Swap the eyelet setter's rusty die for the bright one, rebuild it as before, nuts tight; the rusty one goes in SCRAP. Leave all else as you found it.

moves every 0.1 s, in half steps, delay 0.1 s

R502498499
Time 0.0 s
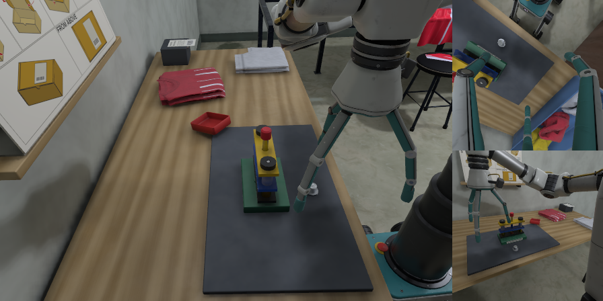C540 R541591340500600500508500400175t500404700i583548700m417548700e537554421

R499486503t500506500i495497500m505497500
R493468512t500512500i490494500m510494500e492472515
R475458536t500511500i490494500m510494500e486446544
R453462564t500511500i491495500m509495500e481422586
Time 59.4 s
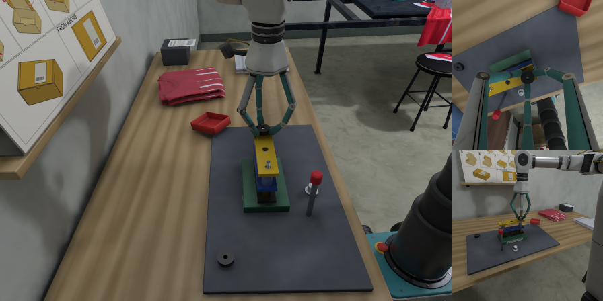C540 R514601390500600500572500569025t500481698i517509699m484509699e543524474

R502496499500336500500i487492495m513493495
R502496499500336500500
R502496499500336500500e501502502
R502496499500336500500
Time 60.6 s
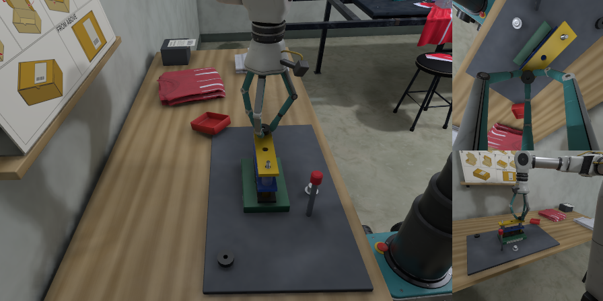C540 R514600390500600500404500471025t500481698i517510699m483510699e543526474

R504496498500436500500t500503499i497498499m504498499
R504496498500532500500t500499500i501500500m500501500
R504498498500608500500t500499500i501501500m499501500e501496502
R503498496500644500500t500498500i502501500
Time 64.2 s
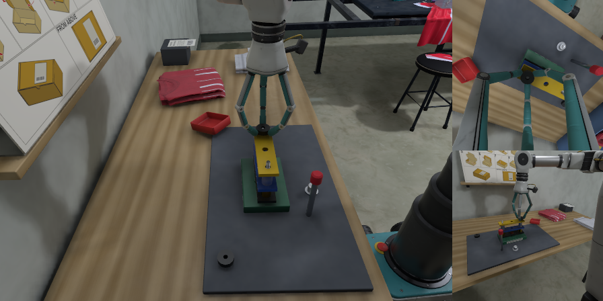C540 R514600390500600500504500400026t500481699i515511698m482510699e543522474

R502498499500342500500m513494496e500502500
R502498499500338500500t500509498m514494496
R502498499501338502500
R504498498501338502500
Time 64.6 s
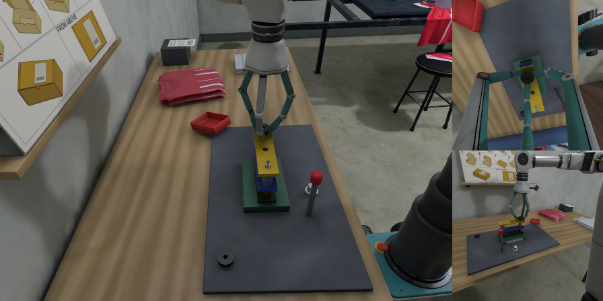C540 R514600390500600500578500437026t500480699i515510699m482510699e543522474

R504498498500338500500
R504498498500336500500i490492496
R504498498500336500500
R504498498500336500500t500511497i489492496m514494496e501504502
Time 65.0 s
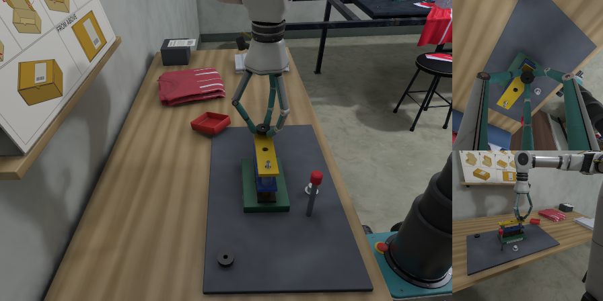C540 R514600390500600500595500531026t500480699i516509699m483510699e543524474

R504498498500336500500t500512496i487491495m515493495
R504498498500336500500
R504498498500336500500
R504498498500338500500
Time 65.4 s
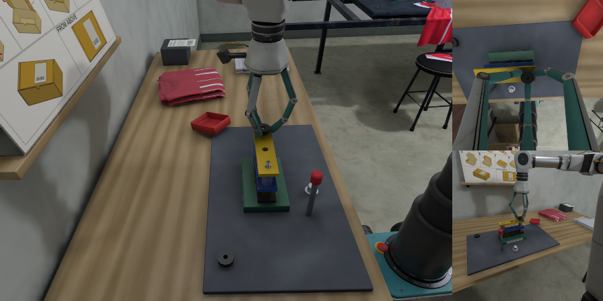C540 R514600390500600500545500589025t500480699i516509699m484510699e543524474

R504498498500338500500
R504498498500336500500e501502502
R504498498500336500500
R504496498500336500500
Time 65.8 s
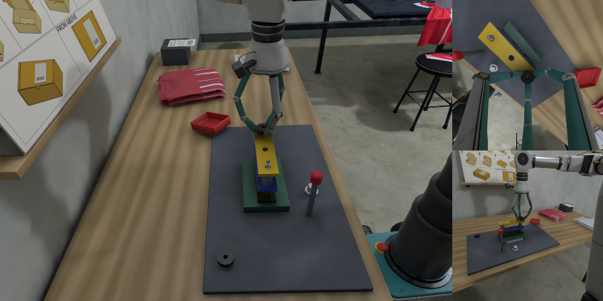C540 R514600390500600500459500591025t500481699i517509699m484510699e543526474

R504498498500336500500
R502498499500336500500
R502498499500338500500t500510497m514491495
R504496498500338500500e501502502
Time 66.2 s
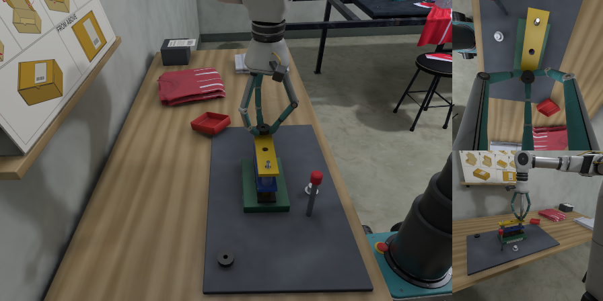C540 R514600390500600500403500525025t500481698i517510699m484511699e543526474

R504496498500338500500t500506499i490493497m509494497
R504496498500336500500
R504498498500390500500t500503499i495496498m505497498
R504498498502484499500t500500499i500499500m501500500
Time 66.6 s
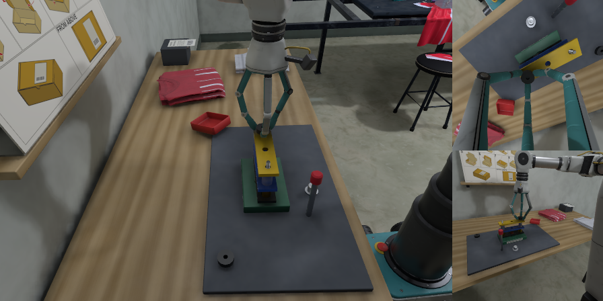C540 R514600390500600500419500442026t500481699i516510699m483510699e543526474

R504498498502574499500t500499500i501500500m501500500
R504498498500630500500t500498500i502500500m499500500e501498502
R501498497500654500500t500498500i502501500m499500500
R501498497500660500500t500497500m498501500
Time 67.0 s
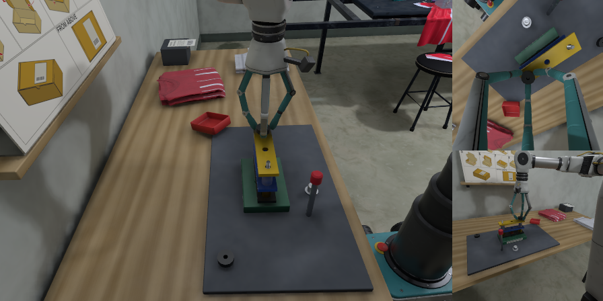C540 R515600390500600500404500471030t500479699i519511699m481512699e543527474

R502498499500662500500i502502500m498501500e502496504
R502498499500662500500
R502498499500664500500t500498500i502501500m498501500
R502498499500664500500
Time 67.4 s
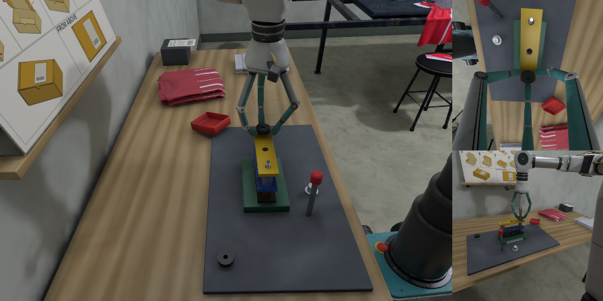C540 R515600390500600500417500555035t500476699i521513699m479513699e543526474

R501498497500664500500t500498501e502496504
R503498496500662500500i501500500m499500500
R503498496501662502500
R504498498500662500500
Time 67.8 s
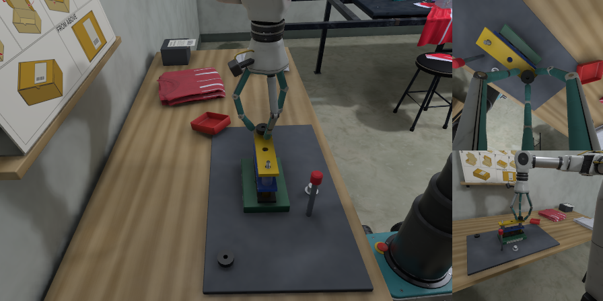C540 R514600390500600499491501600039t500474700i522513699m478513699e543525474

R502498499500664500500e502494499
R502498499500664500500
R502498499502664499500
R504498498502662499500
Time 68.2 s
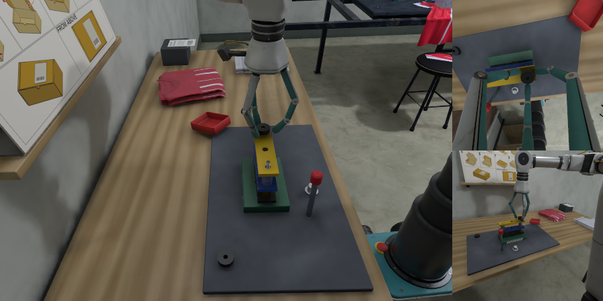C540 R514600390500600499572501569039t500474700i523513699m478513699e543524474

R501498497500662500500
R503498496500662500500e501492502
R504496498500664500500
R504496498500664500500
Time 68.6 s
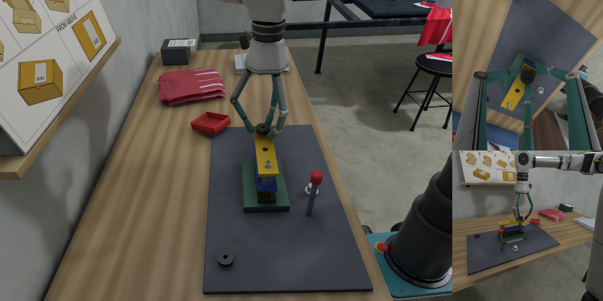C540 R514600390500600500599500488039t500474700i523513699m478513699e543524474

R501496497500664500500
R502498499502662499500
R501498497502662499500t500506500i495498500m505497500e501494502
R502498499500662500500t500511500i491495500m509494500
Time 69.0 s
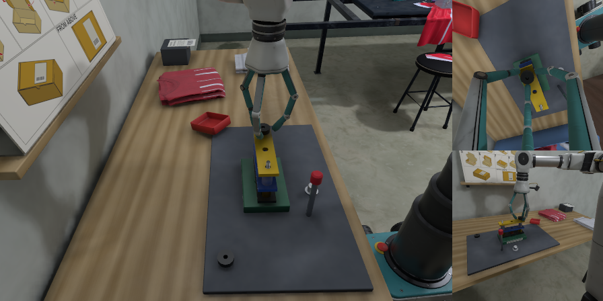C540 R515600390500600500553500415039t500474700i522513699m478513699e543523474

R501498497500638500500t500504499i495497499m505497499
R504498498500590500500t500508497i490494497m510494497
Rt500512495i484492494m515490494
Rm514489494
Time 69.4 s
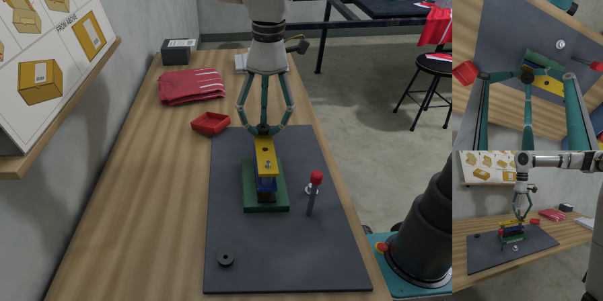C540 R514600390500600500487500401026t500481699i517509699m484511699e543522474

Rt500511497
Rm513488494
R502496499500492500500
R502496499500452500500
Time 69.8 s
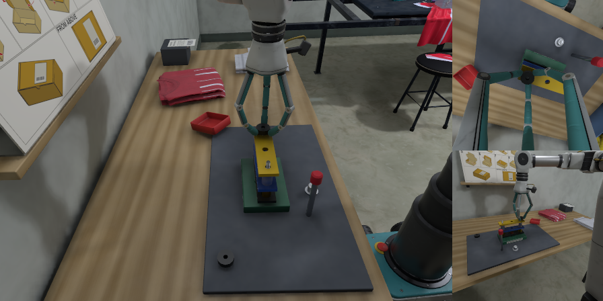C540 R514600390500600500483500401025t500481699i517509699m484511699e543522474

R502496499500406500500
R502496499501370502500e502502504
R502496499501352502500
R502496499501346502500
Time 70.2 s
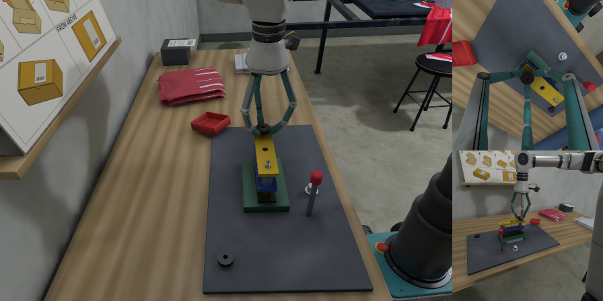C540 R515600390500600500532500405025t500481699i516510699m482510699e543522474

R501496497500342500500
R501496497500342500500
R501496497500342500500i488491495m516491494e501504502
R501496497500342500500
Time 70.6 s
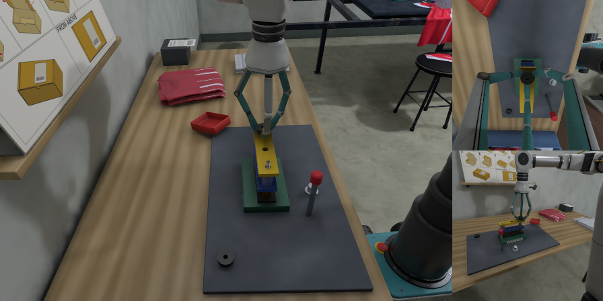C540 R514600390500600500592500462025t500481699i515510699m482509699e543523474

R503494496500342500500
R503494496500342500500
R503494496500342500500
R503494496500342500500
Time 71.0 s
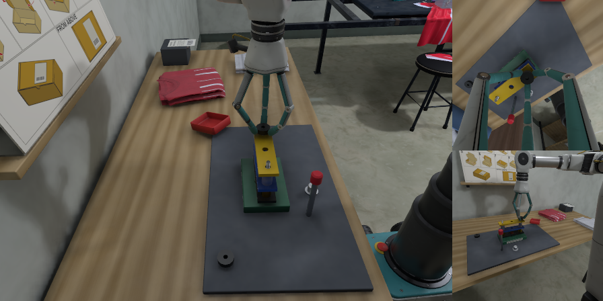C540 R514600390500600500589500545025t500481699i516509699m483510699e543524474

R503494496500342500500e501500502
R505492497500342500500
R505492497500342500500
R505492497500342500500
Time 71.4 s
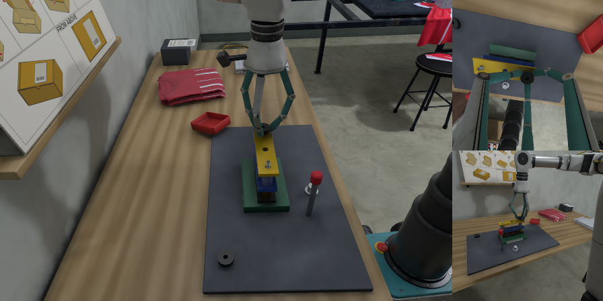C540 R514600390500600500524500597025t500481699i516509699m483510699e543524474

R505492497500342500500
R505490497500342500500t500511497i486492495m514490495
R504490498500342500500
R504490498500342500500e501498502
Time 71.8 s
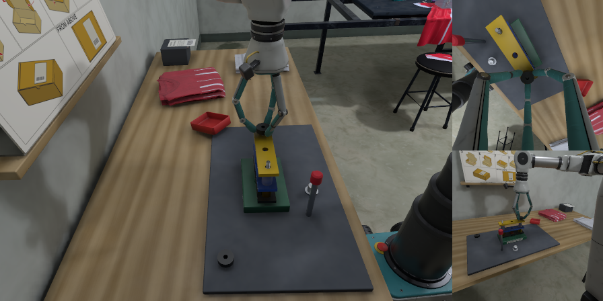C540 R514600390500600500442500581025t500481699i516510699m483510699e543525474

R504494500500350500500
R504498498500390500500
R504498498500436500500
hold
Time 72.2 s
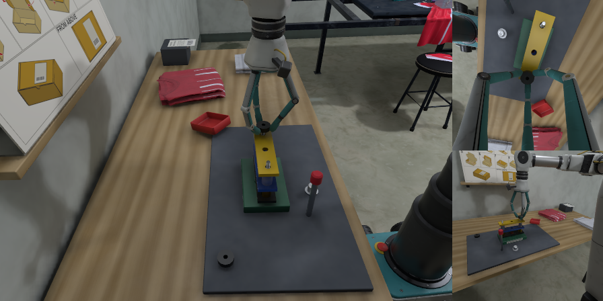C540 R514599390500600500402500520025t500481699i516510699m483510699e543525474

Rm514488494
hold
hold
R502476499
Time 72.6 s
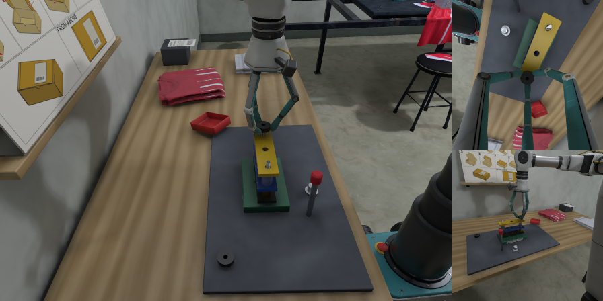C540 R514599390500600500401500514025t500481699i516510699m483510699e543525474

R499456494500508500500
R483446468500548500500
R462454434500594500500
R443472403500630500500
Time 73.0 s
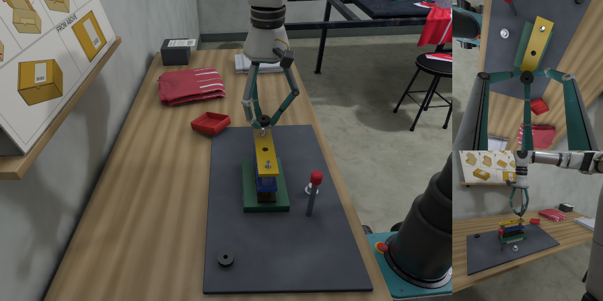C540 R513593388500600500403500525025t500481699i516509699m483509699e542523473

R433488386502648499500
R430504380500654500500e465496375
R430520380501656502500i488492495m515490494e472500370
R436548393501656502500
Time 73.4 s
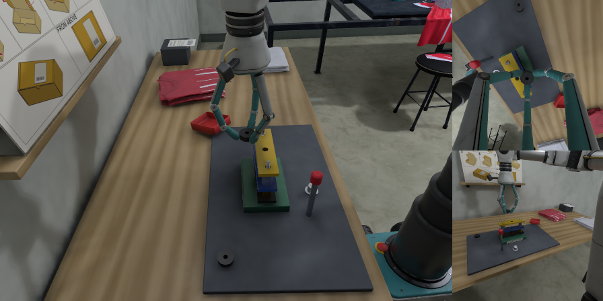C540 R502592371501600500450500587025t500481699i516509699m483509699e536521455

R446576408501656502500
R460604430499656503500
R472622451500656504500
R484630470500656504500
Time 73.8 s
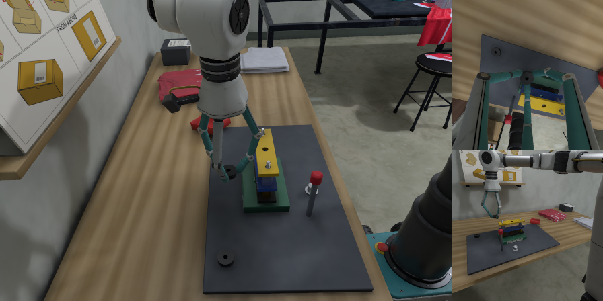C540 R494604357501600500533499594025t500481699i516509698m483509699e533525437

R492628484501656502500
R498610492501656502500
R501588497501648502500
R504558498501608502500
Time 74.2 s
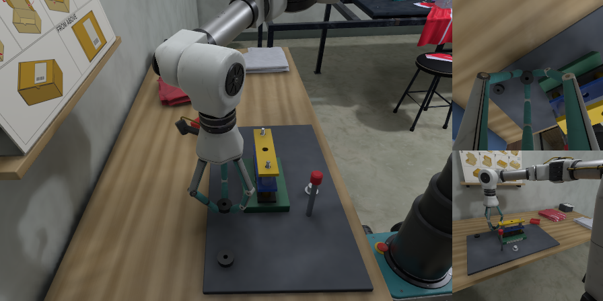C540 R492624354501600500593499537025t500481699i516509698m483509699e533536432

R504534498499562503500
hold
hold
R502500499500502500500
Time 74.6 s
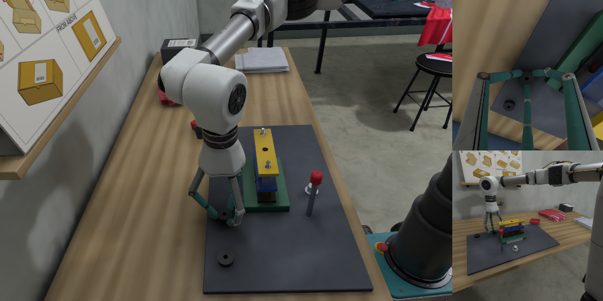C540 R492630354500600500600500502025t500481699i516509698m483509699e533540431

Rt499510497i489491496
hold
hold
R504498498t500506498i494497498m507495497
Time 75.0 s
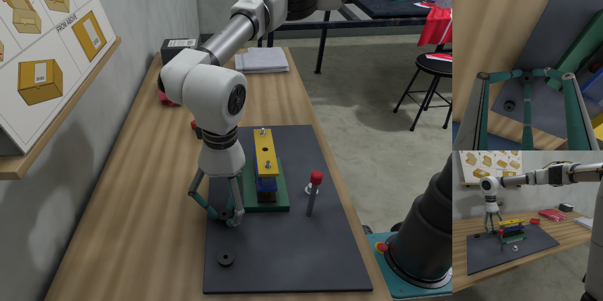C540 R492630354500600500600500501025t500480699i516508699m483509699e534540431

R504500498t500501500i500501500m499500500
R504498498t500499500m499501500
R502494499
R502474499t500499500i501500500m499500500
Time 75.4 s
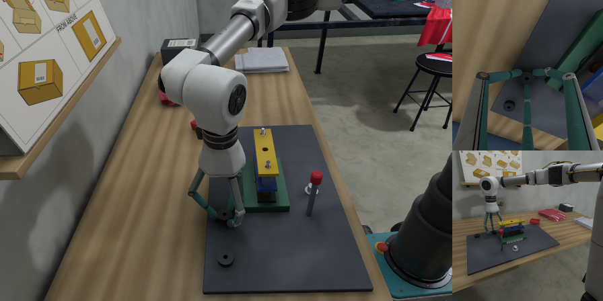C540 R492630354500600500600500501029t500479699i517509699m481510699e534540431

R502448499t500499500i502501500m499501500
R504412500t500492500i508505500m493504500
R508386503t500487500i512507500m489507500
R517370512t500484500i515509500m486508500
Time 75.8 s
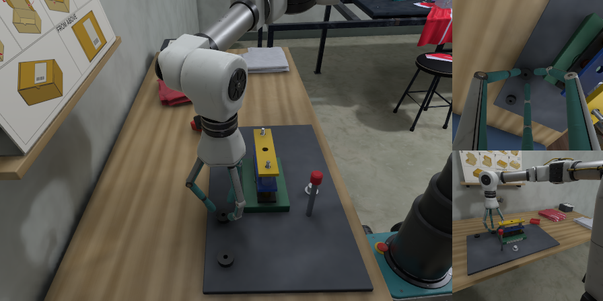C540 R492622354500600500600500501040t500473699i523513699m477513699e533537432

R528366522t500489500m490506500
R547376539
R569396556
R586430574
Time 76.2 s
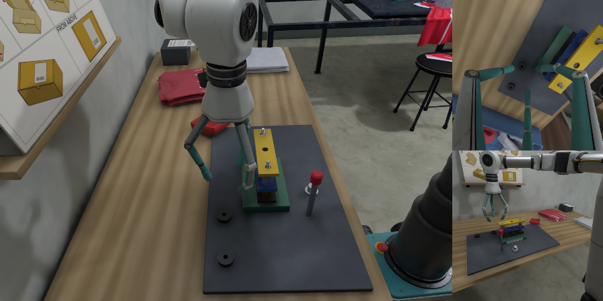C540 R496602358499600499600501501068t500459699i535520699m465520699e533526438

R597460584e521474610
R597482584e524482602
R588494573
R564502551
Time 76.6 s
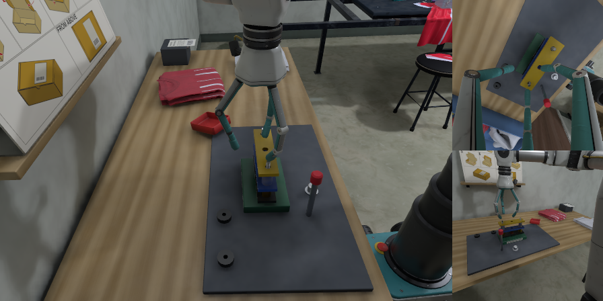C540 R511595371499600499600501501069t500459699i535520699m465520699e536520455

R540510528
R519510511
hold
hold
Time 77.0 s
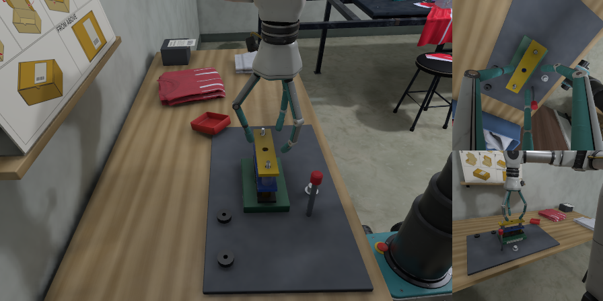C540 R517596376499600500600501501069t500459699i535520699m465520699e539520462

hold
hold
R501516497500502500500
R498532496500504500500
R499546498
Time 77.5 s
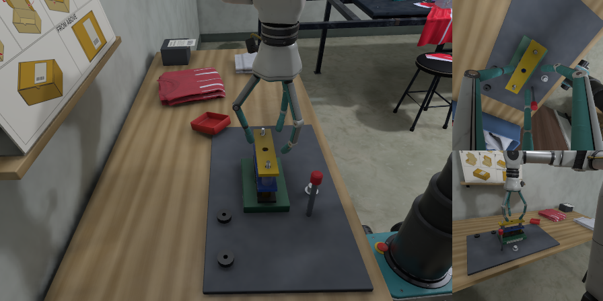C540 R517598376500600500600500501069t500459699i535520699m465520699e539520463

R499544498
R502532499
hold
hold
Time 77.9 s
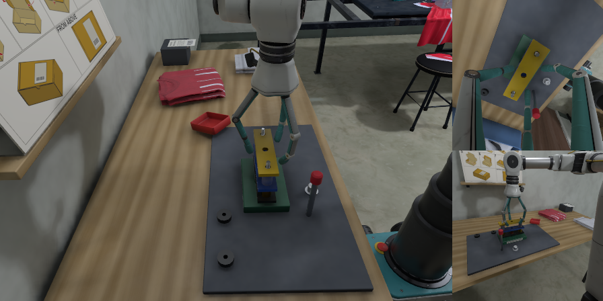C540 R517604376500600500600500499069t500459699i535520699m465520699e538524462

Rt500502500i498499500m502499500
Rt500508500i493496500m507496500
Rt500512500i490495500m510494500
Rt500501500i498499500m502499500
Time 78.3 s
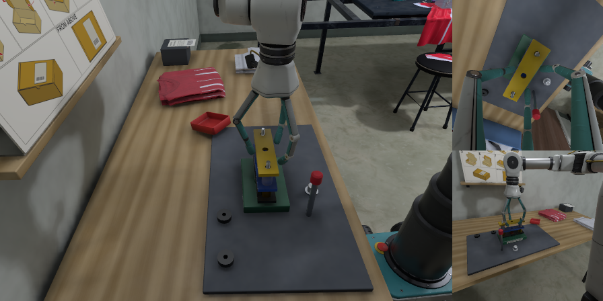C540 R517605376500600500600500499058t500464699i531517699m469518699e538525462

Rt500503499i496498499m504498499
Rt500508498i492495498m509495498
hold
Rt500512498i491494498m509493498
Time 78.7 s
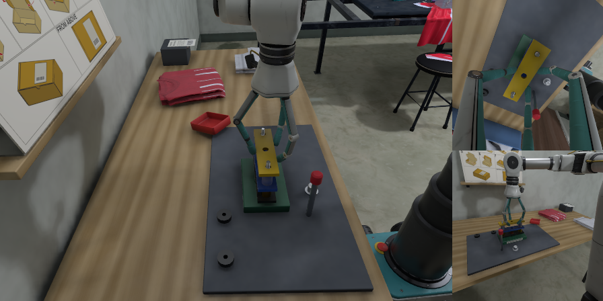C540 R517605376500600500600500499048t500466699i524515698m476516698e538525462

Rt500513498i493493499m506493499
Ri495493499
Rt500511498i497493499m504492498
hold
Ri497492499m503491498
R501496497
R501490497
R501476497t500512498i498492499m502491499
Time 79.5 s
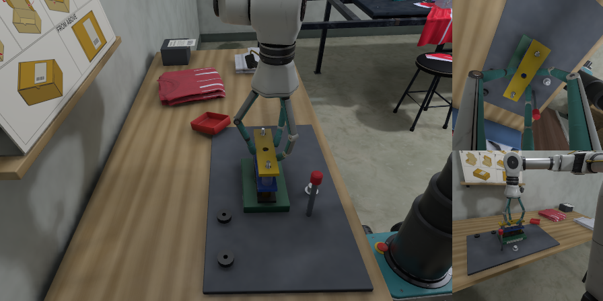C540 R517605376500600500600500499044t500466699i522515698m478515698e538525462

R502456499
R500432496
R495410489i499491499
R481414465
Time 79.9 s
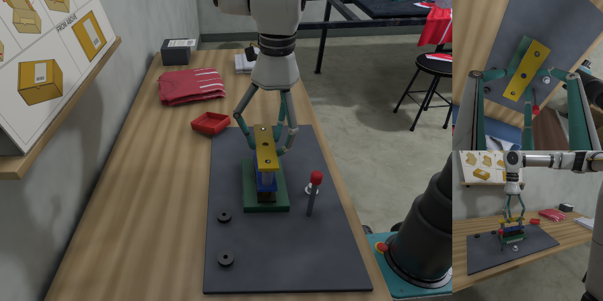C540 R517599376500600500600500499045t500466699i522514699m478514699e538522462

R461436432
R443468403m501491499
R431488387502498499500
R428502381
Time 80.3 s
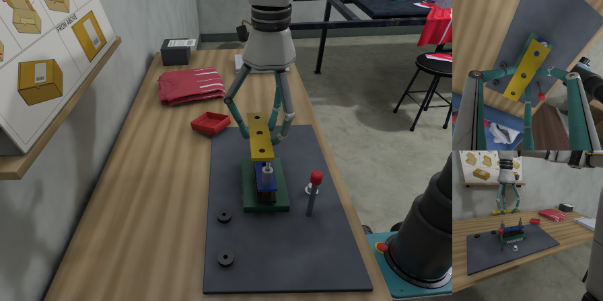C540 R511589368500600500600500499045t500466699i522514699m478514699e536517453

R429516383
R436538393499498503500
R446566408
R459594433
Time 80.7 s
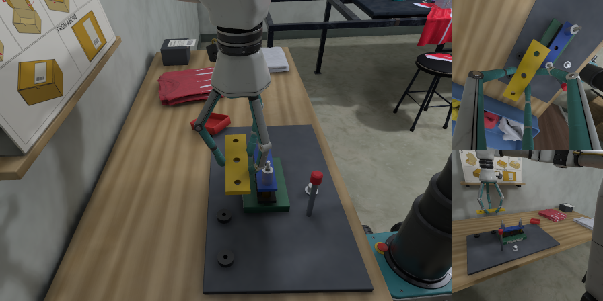C540 R499592348501600500600499501045t500466699i522514699m477514699e534521427

R476616458
R488628479
R498630490
R501618497
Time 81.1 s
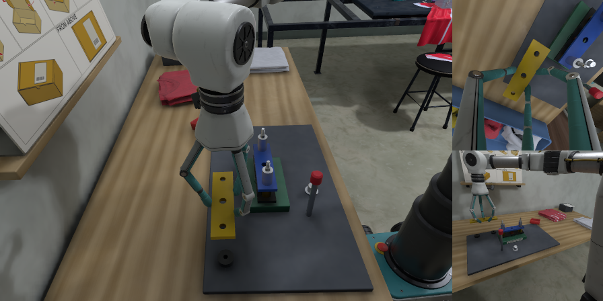C540 R494607341501600500600499501045t500466699i522514699m477514699e534529421

R504596498
R502568499
R502542499
R502522499
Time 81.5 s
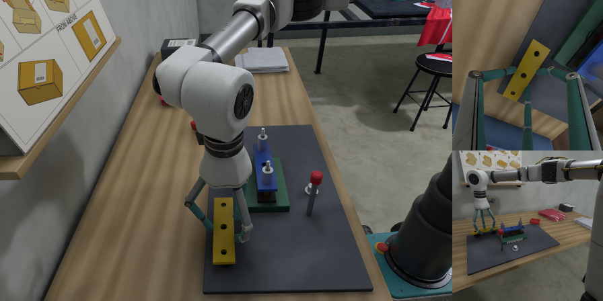C540 R494625341500600500600500501045t500466699i522514699m477514699e534538420

hold
hold
hold
R504500498t500509498i500494499m501494499
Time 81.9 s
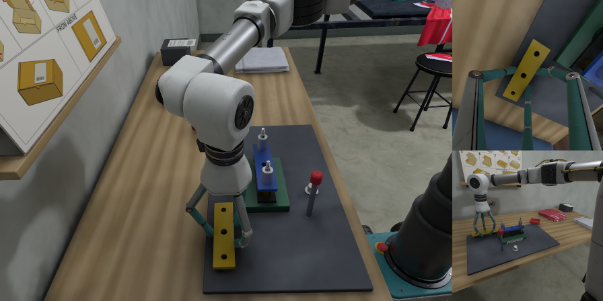C540 R494628341500600500600500501045t500465699i522514699m477514699e534539419

Rt500503500i500498500m500498500
Rt500499500i501500500m499500500
R502494499t500499500i501501500m499501500
R502478499t500499500i502501500m498501500
R502454499t500498500i503501500m497501500
R504422500t500495500i507503500m493503500
R508396503t500503500i499498501m501498501
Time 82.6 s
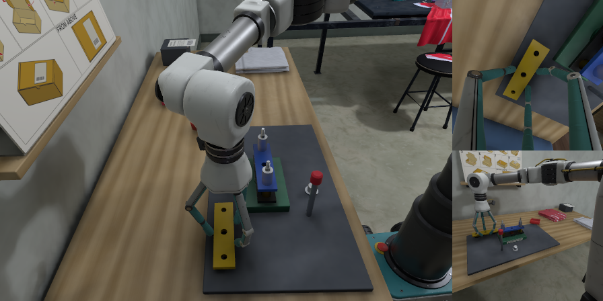C540 R494625341500600500600500501050t500463700i524515699m475515699e534538420

R514382511t500511500
R523376520t500512499i497497500
R538384537t500506500i496497500m505497500
R554400554t500503499i493496498m507496498
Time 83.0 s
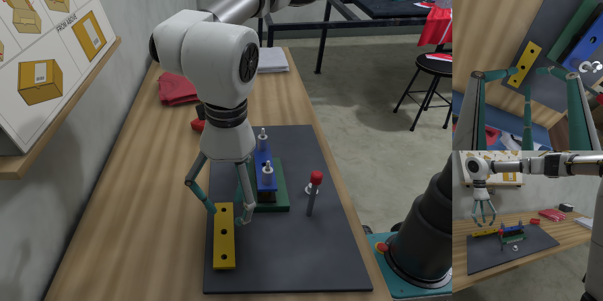C540 R495608343500600500600500501043t500471699i524514700m476514700e534529424

R572430572502502499500t500501500i499500500m502499499e502454594
R581460581t500501500i499500500m502499500
R581482581t500505499i495497499m506497499
R571494570501502497500t500503501i500500501m499501501
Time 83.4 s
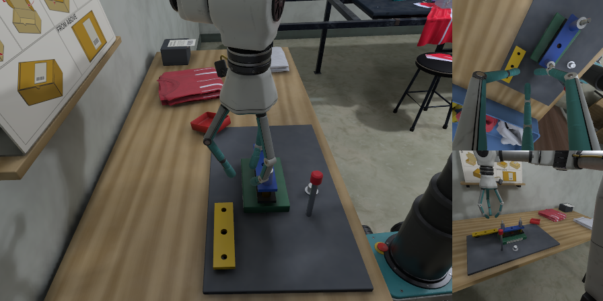C540 R505596353499600500600501500036t500474699i520512699m480511699e534521437

R549502548t500503499i496498499m502499499
R530508526t500499501i503502501m496502501
R515510508
Rt500499501
